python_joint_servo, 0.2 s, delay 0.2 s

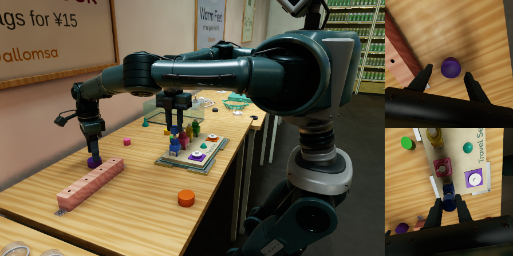R joints 92 -10 -93 75 -87 88 -11, 393 140 976, -2 -1 -100, -99 -11 2, 27. L joints 92 30 -115 49 -73 73 -103, 608 310 899, -1 2 -100, 87 -50 -1, 67. Torso joints 416. Base. Camera -37 808 1283, 44 -82 -36, -88 -48 1
right.servo_j([1.598, -0.175, -1.626, 1.317, -1.515, 1.529, -0.191])
right.gripper.move(0.027)
left.servo_j([1.600, 0.525, -2.014, 0.863, -1.278, 1.278, -1.801])
left.gripper.move(0.067)
torso.move(0.416)
base.move(0.000, 0.000, 0.000)

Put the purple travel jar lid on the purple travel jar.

right.servo_j([1.590, -0.175, -1.633, 1.315, -1.521, 1.521, -0.193])
right.gripper.move(0.017)
left.servo_j([1.583, 0.513, -2.012, 0.843, -1.279, 1.269, -1.809])
left.gripper.move(0.057)
